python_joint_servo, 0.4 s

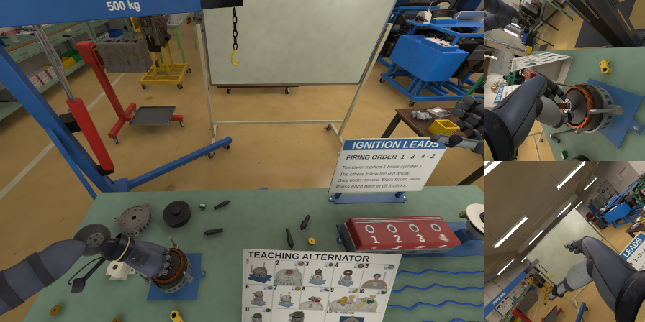R joints -18 31 54 137 71 -37 69, 419 -407 1401, 77 63 6, 60 -76 25, 96, tips 15 -12 123, 21 106 124, 4 106 125, -13 107 122, -28 104 102. L joints -1 64 -33 115 93 -56 -108, 324 231 955, 32 -18 -93, 50 86 0, 16, tips 15 -25 124, 15 -66 125, 7 -45 63, -10 -43 56, -22 -41 51. Torso joints 891. Base. Camera 131 -3 1604, 69 -2 -72, -3 -100 0
right.servo_j([-0.312, 0.537, 0.934, 2.399, 1.231, -0.652, 1.199])
right.gripper.move(0.096)
right.move_thumb(0.015, -0.012, 0.123)
right.move_index(0.021, 0.106, 0.124)
right.move_middle(0.004, 0.106, 0.125)
right.move_ring(-0.013, 0.107, 0.122)
right.move_little(-0.028, 0.104, 0.102)
left.servo_j([-0.015, 1.124, -0.571, 2.004, 1.627, -0.978, -1.887])
left.gripper.move(0.016)
left.move_thumb(0.015, -0.025, 0.124)
left.move_index(0.015, -0.066, 0.125)
left.move_middle(0.007, -0.045, 0.063)
left.move_ring(-0.010, -0.043, 0.056)
left.move_little(-0.022, -0.041, 0.051)
torso.move(0.891)
base.move(0.000, 0.000, 0.000)

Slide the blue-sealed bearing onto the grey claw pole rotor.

left.servo_j([-0.015, 1.122, -0.573, 2.001, 1.625, -0.978, -1.888])
left.gripper.move(0.023)
left.move_thumb(0.014, -0.019, 0.124)
left.move_index(0.015, -0.072, 0.125)
left.move_middle(0.006, -0.045, 0.064)
left.move_little(-0.021, -0.041, 0.051)
